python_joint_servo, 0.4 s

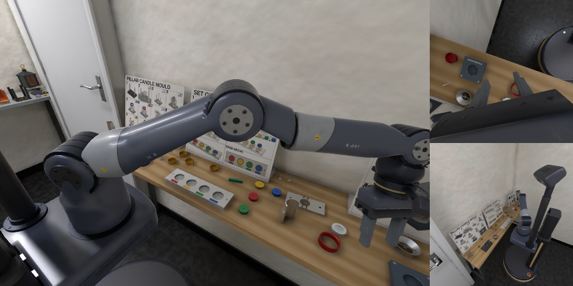R joints 61 72 22 -15 85 -95, 339 -617 127, -22 -14 -97, -58 81 2, 53. Torso joints 506. Base. Camera -91 -452 535, 73 46 -51, 54 -84 1
arm.servo_j([1.062, 1.264, 0.386, -0.261, 1.479, -1.664])
arm.gripper.move(0.053)
torso.move(0.506)
base.move(0.000, 0.000, 0.000)

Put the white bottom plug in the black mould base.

arm.servo_j([1.111, 1.300, 0.327, -0.096, 1.577, -1.078])
